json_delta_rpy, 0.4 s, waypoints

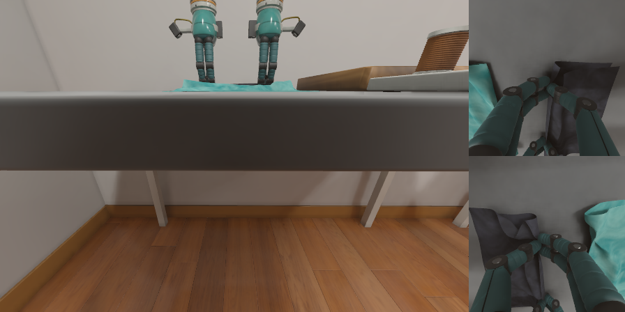R 632 -79 18, -1 0 -100, -100 1 1, 0, tips 0 -17 143, 12 -5 143, -12 -5 143. L 642 71 19, -2 -1 -100, 100 -1 -2, 0, tips 0 8 146, 12 -3 147, -12 -3 146. Base. Head 0 23. Camera 176 0 3, 92 0 -39, 0 -100 0

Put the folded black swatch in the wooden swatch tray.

{"right": {"position": {"x": 8.5, "y": -0.8, "z": 23.2}, "rotation": {"roll": 0.0, "pitch": 0.1, "yaw": -0.1}, "thumb": {"thumb_x": 0.0, "thumb_y": 14.2, "thumb_z": -5.4}, "index": {"index_x": 0.0, "index_y": -8.3, "index_z": -5.7}, "middle": {"middle_x": 0.0, "middle_y": -9.8, "middle_z": -5.8}}, "left": {"position": {"x": 7.1, "y": 1.6, "z": 23.9}, "rotation": {"roll": 0.0, "pitch": 0.1, "yaw": 0.1}, "thumb": {"thumb_x": 0.0, "thumb_y": -20.7, "thumb_z": -10.9}, "index": {"index_x": 0.0, "index_y": 17.3, "index_z": -9.1}, "middle": {"middle_x": 0.0, "middle_y": 13.6, "middle_z": -7.0}}, "base": {"forward": 0.0, "left": 0.1, "turn_left": 0.0}}
